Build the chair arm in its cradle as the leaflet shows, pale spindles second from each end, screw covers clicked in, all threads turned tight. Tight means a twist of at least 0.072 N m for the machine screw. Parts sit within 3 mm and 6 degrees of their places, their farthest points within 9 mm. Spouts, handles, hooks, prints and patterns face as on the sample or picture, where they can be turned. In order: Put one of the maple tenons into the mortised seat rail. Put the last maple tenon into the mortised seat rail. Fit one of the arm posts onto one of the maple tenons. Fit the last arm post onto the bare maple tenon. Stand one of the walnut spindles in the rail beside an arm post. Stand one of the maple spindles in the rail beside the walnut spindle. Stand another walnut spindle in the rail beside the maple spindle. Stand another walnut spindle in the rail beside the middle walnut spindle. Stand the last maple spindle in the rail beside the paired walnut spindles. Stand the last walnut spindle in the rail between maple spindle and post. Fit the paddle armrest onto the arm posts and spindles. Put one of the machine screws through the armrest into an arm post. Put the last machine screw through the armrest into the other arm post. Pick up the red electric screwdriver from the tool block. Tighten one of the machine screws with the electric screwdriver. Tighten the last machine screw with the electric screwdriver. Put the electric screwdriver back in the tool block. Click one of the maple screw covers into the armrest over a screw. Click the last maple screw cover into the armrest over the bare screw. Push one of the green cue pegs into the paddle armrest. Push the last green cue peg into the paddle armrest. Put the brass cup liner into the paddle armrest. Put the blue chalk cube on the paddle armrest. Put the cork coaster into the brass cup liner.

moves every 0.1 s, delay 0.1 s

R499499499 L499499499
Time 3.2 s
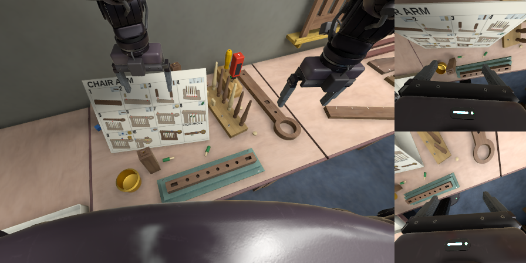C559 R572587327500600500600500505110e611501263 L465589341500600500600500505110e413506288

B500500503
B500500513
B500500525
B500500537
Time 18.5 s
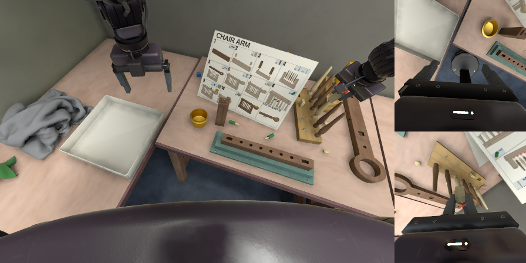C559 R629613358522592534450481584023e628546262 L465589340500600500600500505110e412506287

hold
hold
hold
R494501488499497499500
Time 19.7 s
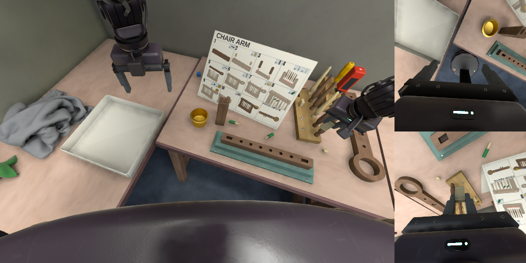C559 R615621330515593533421492561023e632548241 L465589341500600500600500505110e413506288

R481521463497484497500e498503474
R483524465498484497500e496503475
R485526469498485497500e497499479
R490525478498490498500e498500489
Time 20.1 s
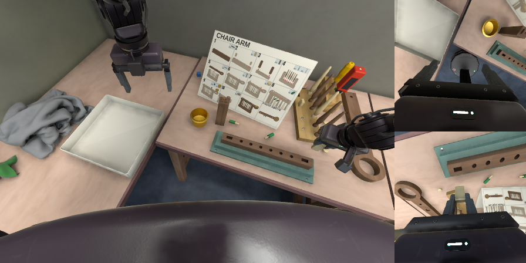C559 R608631315512594533408498540023e631549228 L465589341500600500600500505110e413505289

R495520490500495499500e500498497
R498512495500498499500e500498502
Re501500502
hold
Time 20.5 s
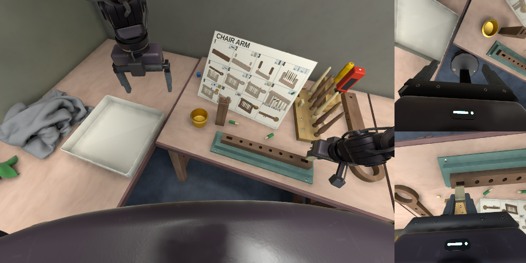C559 R606639311511594532406500533023e630549225 L465589341500600500600500505110e413506289

hold
hold
hold
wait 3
R499499500
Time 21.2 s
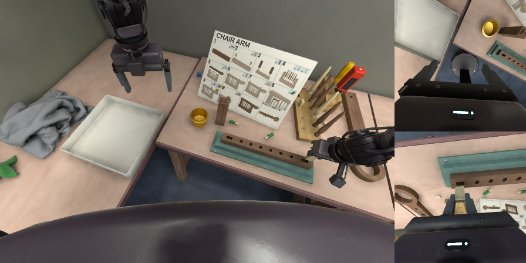C559 R606638310511594532406500533023e630549225 L465589341500600500600500505110e413506289

hold
hold
hold
R498507500
R498514501499500500500
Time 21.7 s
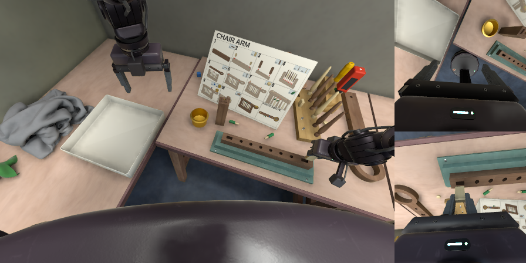C559 R606638311511594532406500533023e630549225 L465589341500600500600500505110e413506289

R498514500
R499510499
R500509498
R499508499
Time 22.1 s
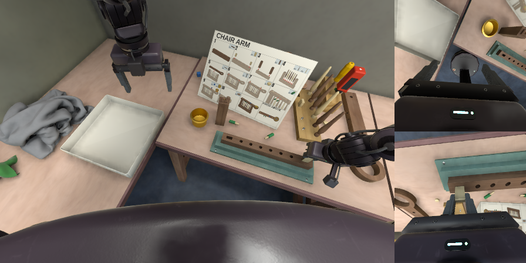C559 R605644311511594531406500533023e631548229 L465589341500600500600500505110e413506288

R499507499
hold
hold
hold
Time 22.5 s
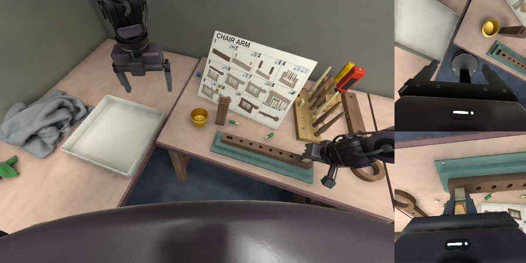C559 R606646312512594532406500533023e632548230 L465589341500600500600500505110e413506289

R499508499
R499514499
R499516499
R500515499
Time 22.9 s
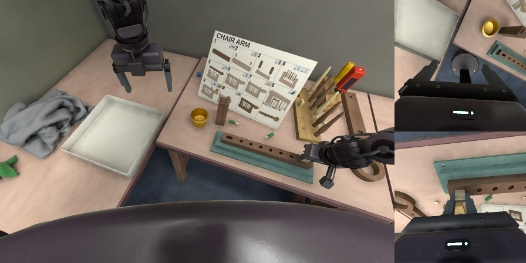C559 R605648312512594532406501533023e632548232 L465589341500600500600500505110e413506289

R500512499
hold
hold
hold
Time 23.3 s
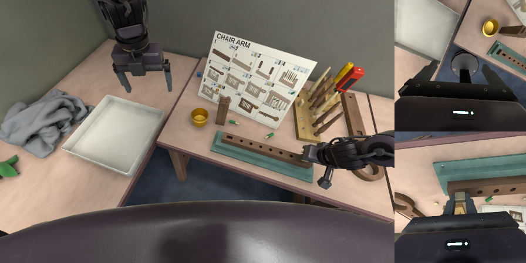C559 R606650313512594533406500533023e633548233 L465589342500600500600500505110e414506290

R499505499
R499500499
R499499499
hold
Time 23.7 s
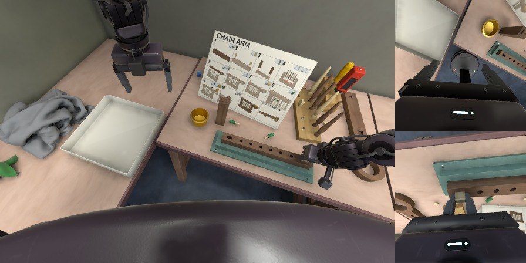C559 R605649312512594532406500533023e632548232 L465589341500600500600500505110e413506289

hold
hold
hold
hold
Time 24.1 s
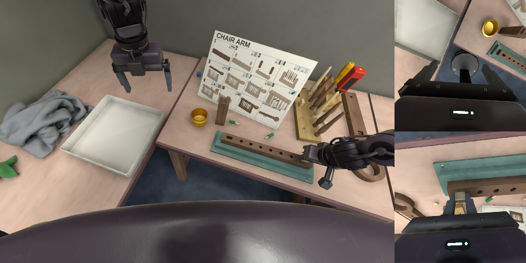C559 R605649311511594532406500533023e632548232 L465589341500600500600500505110e413506289

R499499499500500500521
hold
hold
hold
